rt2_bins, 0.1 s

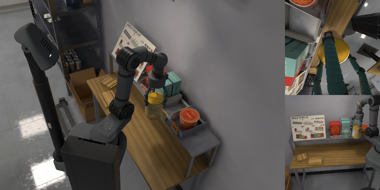R 427 -185 426, 0 0 -100, -94 -33 0, 106. Base. Camera -682 -331 1512, 72 14 -68, 23 -97 4

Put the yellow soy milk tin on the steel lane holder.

0 130 122 137 127 127 113 55 128 128 128
